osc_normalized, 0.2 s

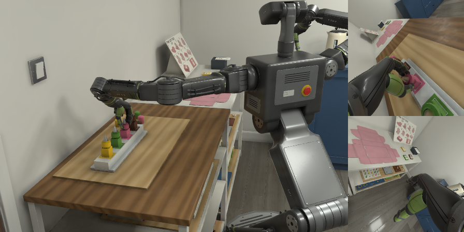R 383 -305 314, 0 0 -100, 100 0 0, 96, tips 15 -12 123, 21 106 124, 4 106 125, -13 107 122, -28 104 102. L 220 651 108, 1 0 -100, -63 78 -1, 25, tips 21 -26 124, 23 -67 125, 5 -65 125, -10 -42 56, -22 -41 51. Base. Camera -1220 925 707, 88 -31 -36, -34 -94 -3

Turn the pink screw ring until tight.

[0.001, -0.002, -0.001, 0.000, 0.000, 0.000, -1.00, 0.000, 0.000, 0.000, 0.000, 0.000, 0.000, 0.000, 0.000, 0.000, 0.000, 0.000, 0.000, 0.000, 0.000, 0.000, -0.001, -0.002, 0.000, -0.010, 0.008, -0.021, 0.79, -0.008, 0.003, 0.005, 0.000, 0.000, 0.000, 0.000, 0.000, 0.000, 0.000, 0.000, 0.000, 0.000, 0.000, 0.000, 0.000, 0.000, 0.000]
